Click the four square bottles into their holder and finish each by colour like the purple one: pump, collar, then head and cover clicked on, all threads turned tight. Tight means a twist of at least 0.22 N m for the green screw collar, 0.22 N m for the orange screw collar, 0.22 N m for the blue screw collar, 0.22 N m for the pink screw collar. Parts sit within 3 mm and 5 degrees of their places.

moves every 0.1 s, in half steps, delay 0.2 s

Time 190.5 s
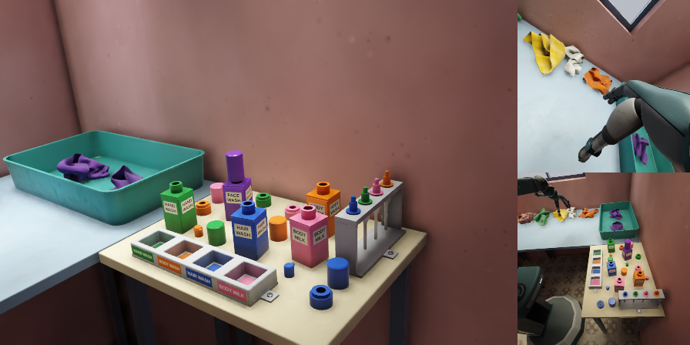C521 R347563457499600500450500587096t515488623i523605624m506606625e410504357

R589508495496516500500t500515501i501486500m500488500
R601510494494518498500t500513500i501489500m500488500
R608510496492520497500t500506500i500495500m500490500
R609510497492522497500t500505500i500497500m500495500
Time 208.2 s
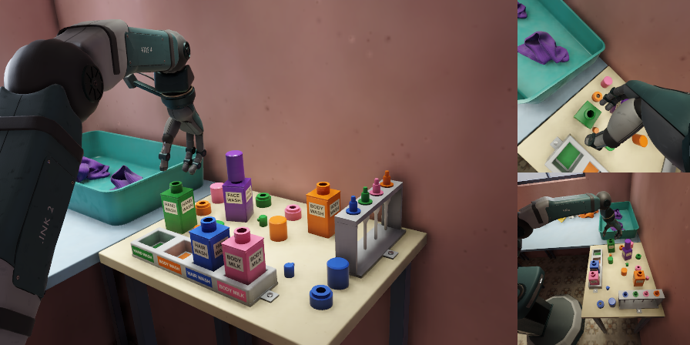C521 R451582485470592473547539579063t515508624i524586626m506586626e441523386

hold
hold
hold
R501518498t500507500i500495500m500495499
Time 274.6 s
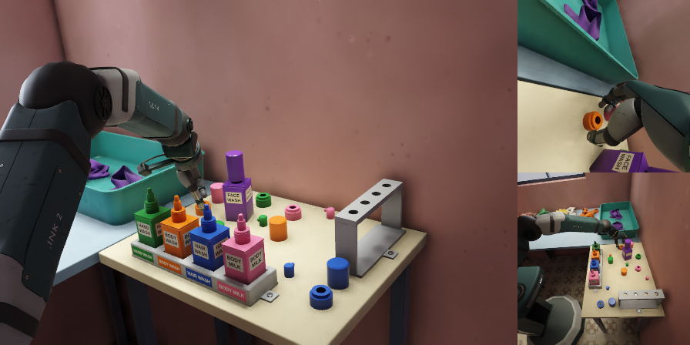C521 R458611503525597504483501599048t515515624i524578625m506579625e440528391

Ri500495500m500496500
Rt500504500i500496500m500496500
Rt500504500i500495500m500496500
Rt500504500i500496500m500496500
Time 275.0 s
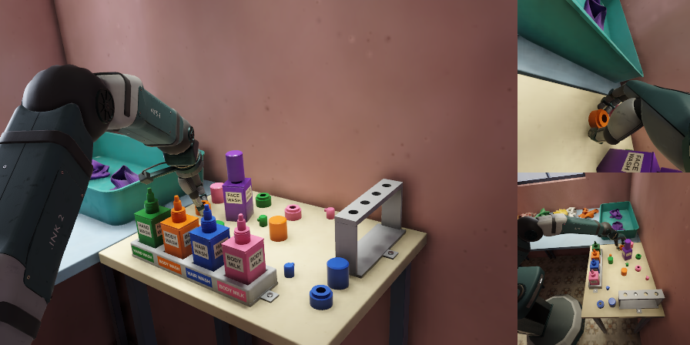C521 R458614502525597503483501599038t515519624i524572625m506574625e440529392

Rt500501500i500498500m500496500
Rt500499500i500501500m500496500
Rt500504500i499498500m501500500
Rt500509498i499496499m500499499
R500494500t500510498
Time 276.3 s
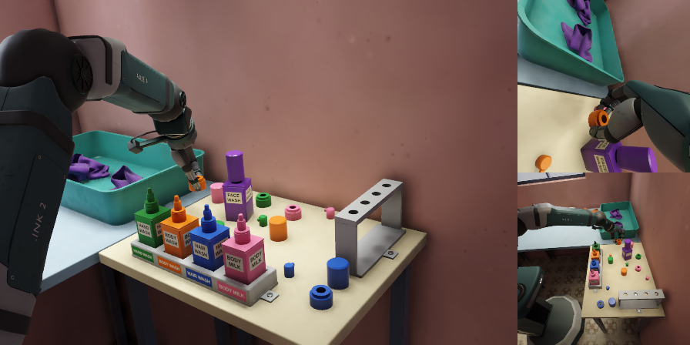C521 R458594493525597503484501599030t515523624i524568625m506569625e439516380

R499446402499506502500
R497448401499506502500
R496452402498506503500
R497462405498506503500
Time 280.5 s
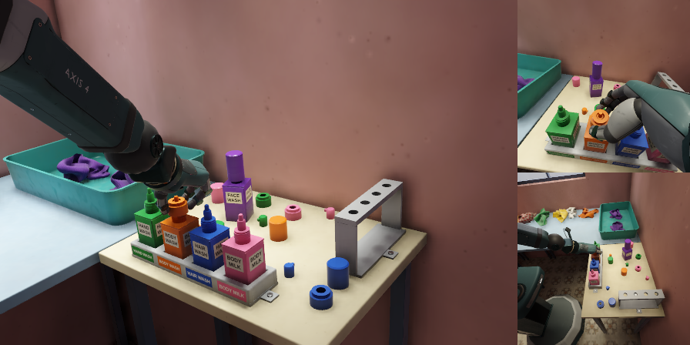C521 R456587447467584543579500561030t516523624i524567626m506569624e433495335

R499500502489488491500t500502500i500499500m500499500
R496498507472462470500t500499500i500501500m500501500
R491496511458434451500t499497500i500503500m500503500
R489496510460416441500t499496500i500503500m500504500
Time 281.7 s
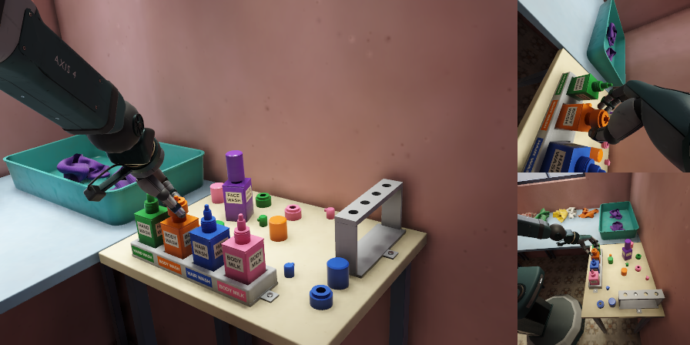C521 R455588447544588519463499593039t515520624i524574626m506574625e432496337

R500500500500500500500
hold
hold
R500500500499502502500t500505500i500496500m500495500
R500500500497504505500
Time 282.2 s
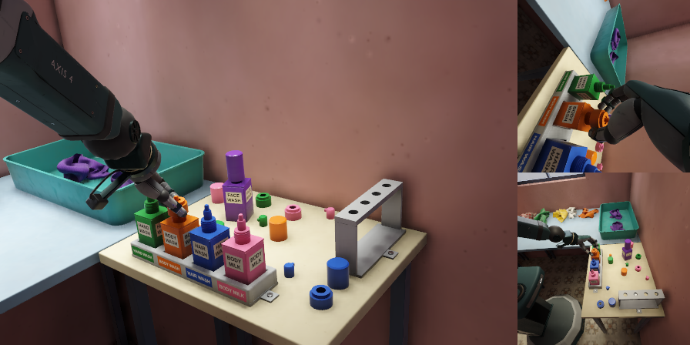C521 R455588447549583524456500590039t515520624i524574625m506574625e432496336

R503498502493514515500t500505500i500496500m500495500
R504496505491526525500t500499500i500496500m500499500
R506498506488548545500t500499500i500499501
R510498507490570560500t501506499i499500500m500497499
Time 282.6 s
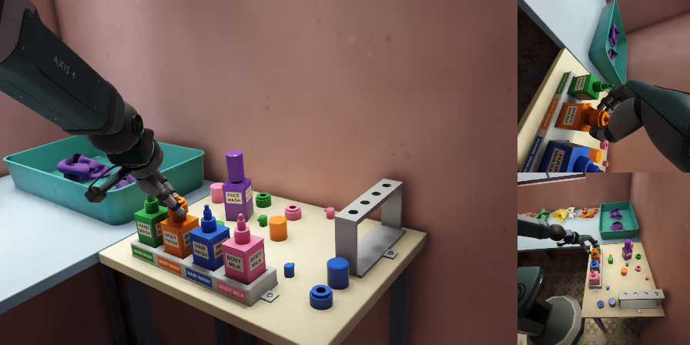C521 R455588447544588518463500593032t515523625i524570625m506570626e432496337

R512498503496582564500t501512497i499498499m500495498
R513498499505586563500t502516497i499495499m500493498
R510500495516586560500i500495499
R512502493527586558500t503513497
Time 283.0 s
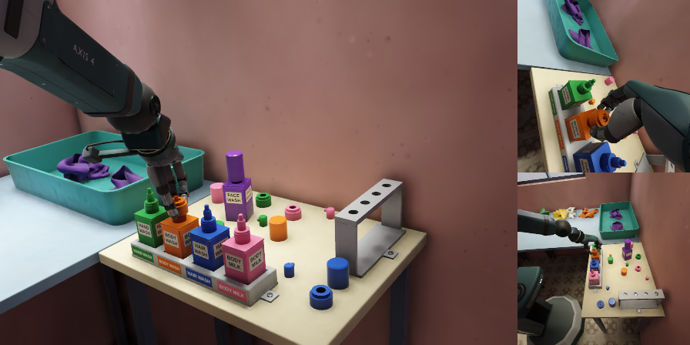C521 R456588448511599500508499600031t514523624i523570625m506570625e433496341

R508504491540582557500
R506506487546570554500
R504504491532542532500
R502502497511514512500
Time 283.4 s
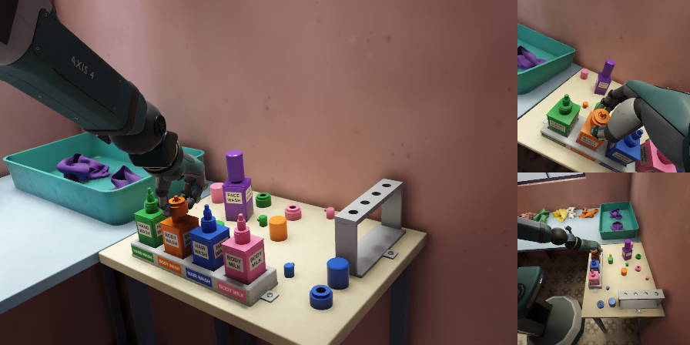C521 R456588447470590531571499571030t514525624i524569625m507570625e433496337

hold
hold
R500500500497496498500t502510498i499496499m499494499
R499500502489488491500t501503500i500499500m500498500
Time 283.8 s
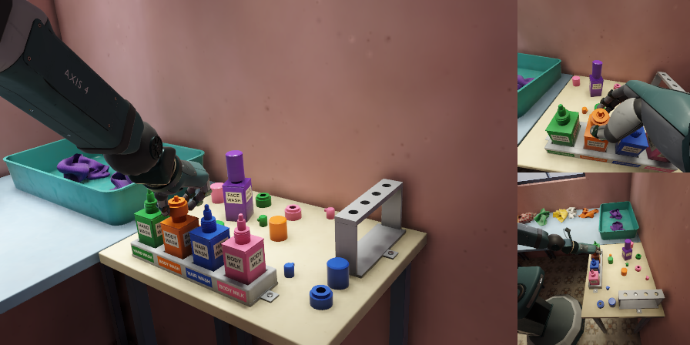C521 R456588447467584543579500561030t515525624i524569625m507570625e433495335

R496498507474462471500t500499500i500501500m500501500
R492496512458434451500t499497500i500503500m500503500
R490496512460416441500t499497500i500504500m500504500
R488498507471410438500
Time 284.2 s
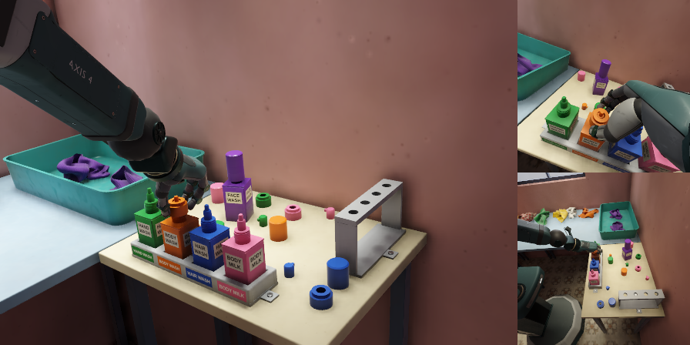C521 R456588447474593524565498576033t516523625i524571626m507571625e433496336

R487498501483408434500m500501500
R487500499494408432500
R487502494509412427500
R488504492517422430500i499500500
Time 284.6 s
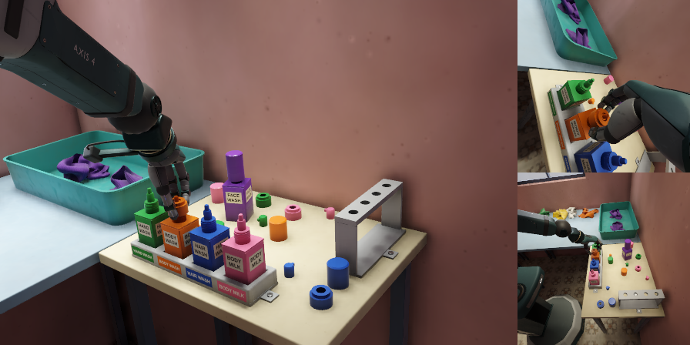C521 R456588447516599501501499600038t515520625i524574626m507574625e434497341

R492502495513454454500
R496502500505484484500
hold
hold
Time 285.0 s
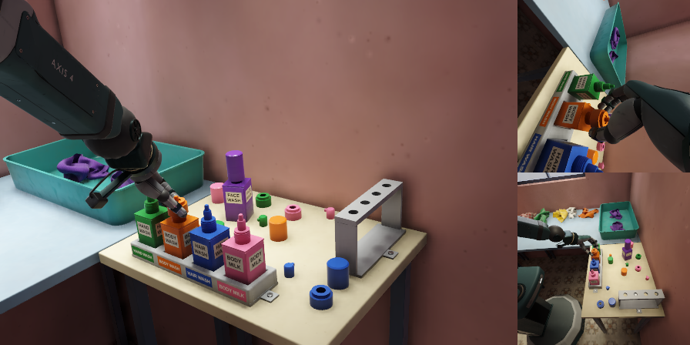C521 R455588447549584523457500590039t515520625i524574626m507574625e432496336

R500500500499502502500t500506500i500495500m500495500
R500500500497504505500
R502498501494512513500t500502500i500494500m500495500
R505496503491526525500t500499500i500497500m500499500
R508498505488548545500t501507499m500497499
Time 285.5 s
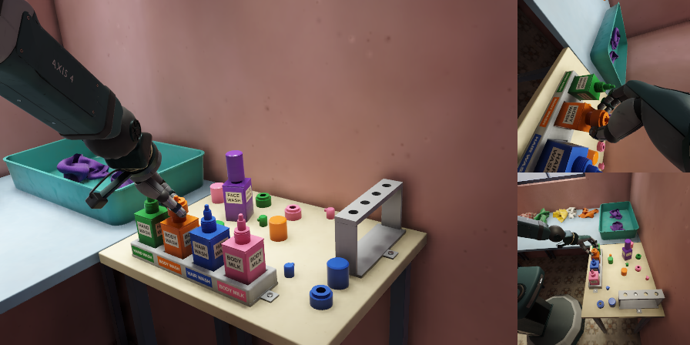C521 R455588447548585523458500591033t515523625i524571626m507571626e432496336

R510498507490570560500t502513497i499496498m499495498
R512498503496582564500t502514497i499495498m499494498
R512498500505586563500t502511498i500496499m500495499
R512500496516586560500t502510498m500496499
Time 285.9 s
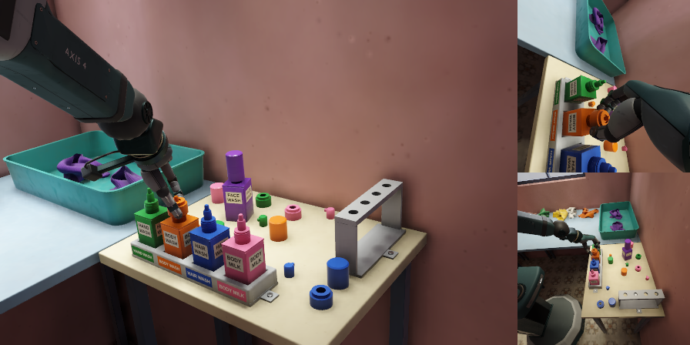C521 R455588448523597503491499600031t514523625i524569626m507570625e433496340

R510502492527586558500m500495499
R507504490540582557500
R506506487545570553500t502510498
R504506491530542534500t502512497i499495498m500493498
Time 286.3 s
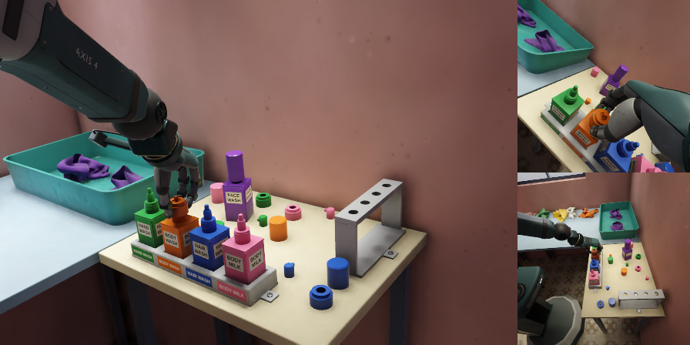C521 R456588448485598509547499588030t515524624i524569625m506570625e434496339

R502504497511516512500t502513497i499494498
R501502498
R500500500500500500500
hold
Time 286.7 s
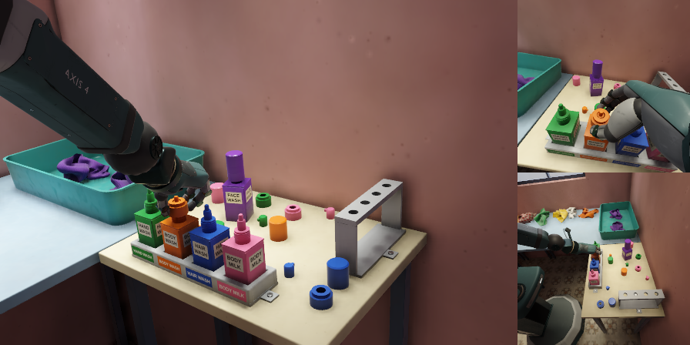C521 R456588447466584543579500561030t515525624i524569625m506570625e433495335

Rt501508498i499496499m500495499
R498500499497496498500t500502500i500499500m500499500
R498500503487484487500t500499500i500502500m500502500
R495498508468456465500t500497500i500504500m500504500
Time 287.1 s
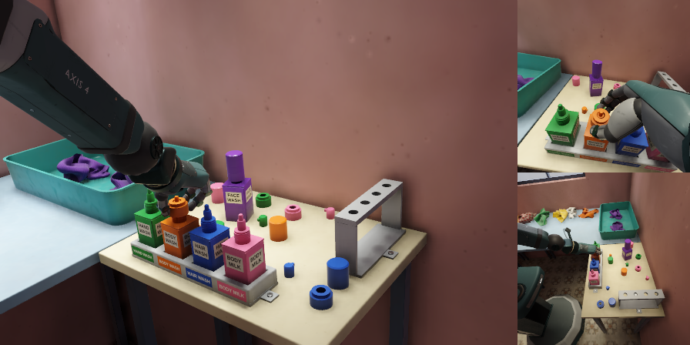C521 R456588447467584543579500561030t515524624i524569625m507570625e433495335

R492498512458428447500
R491496511461414439500
R488496507472410437500t500498500m500499500
R487498501486408434500m500499500
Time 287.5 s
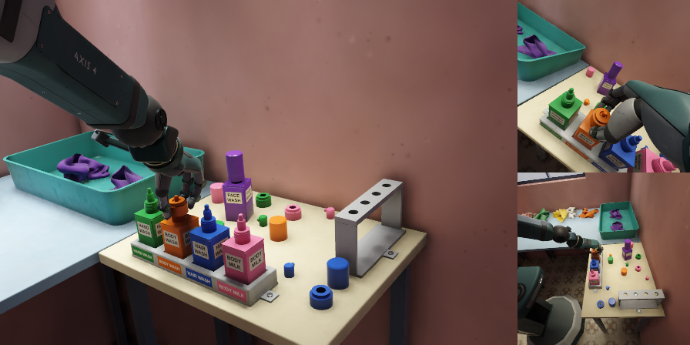C521 R456588447484598511549499587037t515521624i524572625m507574625e434496338

R487500499497408431500i500501500m500500501
R487504494512412427500m500501500
R488504492517428433500
R493502493511460462500
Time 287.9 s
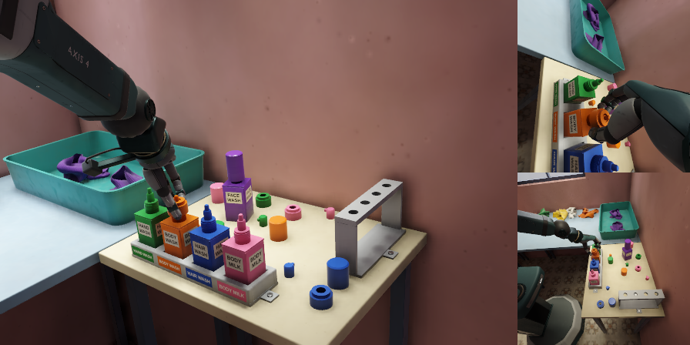C521 R456588448531595507481499598038t515520624i524573625m507573625e433496340

R498502499503488488500
hold
hold
R500498500499502502500t500505500i499496500m500496500
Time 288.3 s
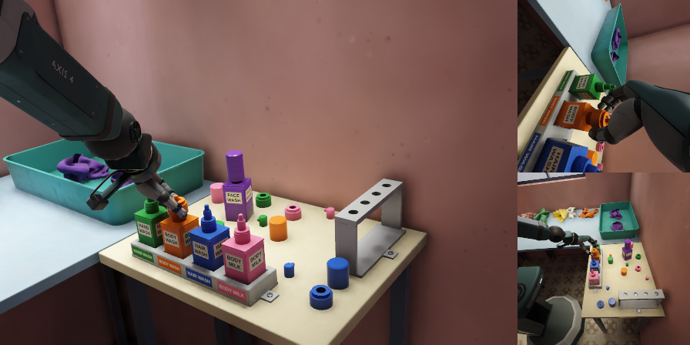C521 R455588447549583524456500590039t515520624i524574625m507574625e432496336

R500498500498504506500
R502498501495514516500t500505500i500496500m500496500
R504498505490526527500t500499500i500501500m500496500
R507498507488548545500t501504499i500499500m500499500
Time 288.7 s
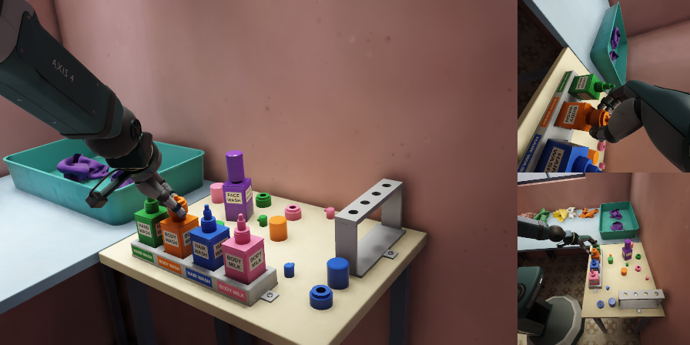C521 R455588447547585522459500591033t515523625i524571625m507571625e432496336

R508498505490570560500t501510498i499496499m500497499
R511498502496582564500t502515497i499494499m500496498
R512498500505586563500t502513497
R512500496516586560500t503513497i499493499m500495499
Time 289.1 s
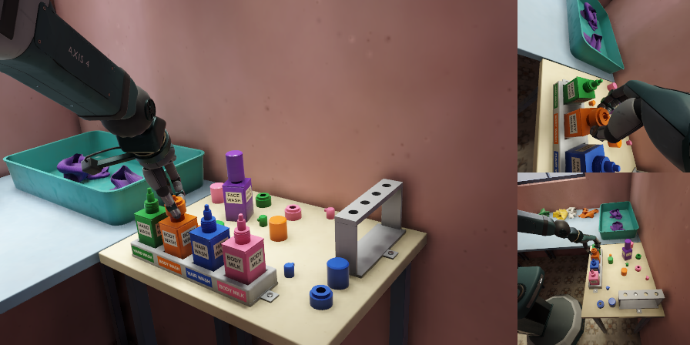C521 R455588448517599501500499600031t514524624i524571625m507570625e433496340

R512502493527584558500
R507504490540580557500
R508506488546572554500
R505504492530544534500
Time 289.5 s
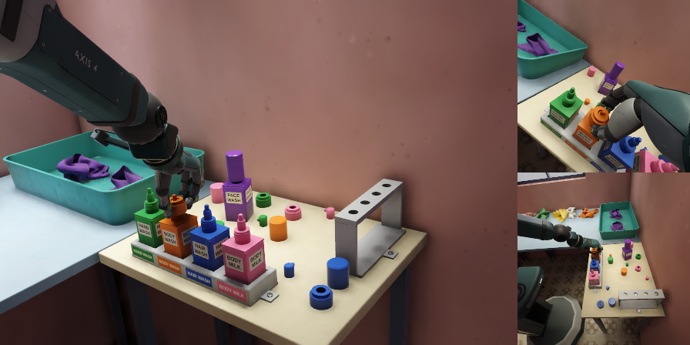C521 R456588447476595519560499580030t514525624i524571626m507569624e434496339

R502500497511514512500
hold
hold
R499500502497496498500t501506499i500496499m500498500
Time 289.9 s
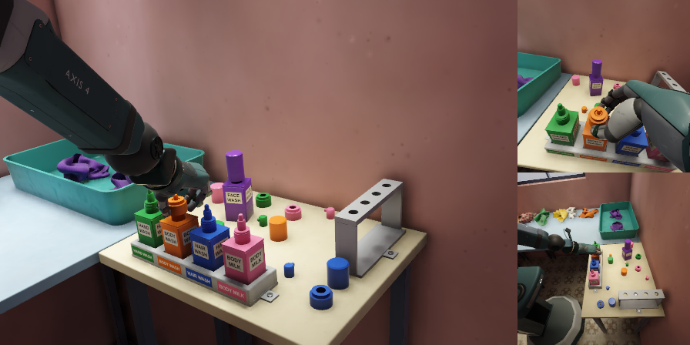C521 R456588447466584543579500561030t514525624i524571626m507569624e433495335

R498500503491488492500t499500500i500501500m500499500
R495498508474462471500t500498500i500502500m500502500
R492494512459432450500t500497500i500504500m500504500
R491496511460416441500
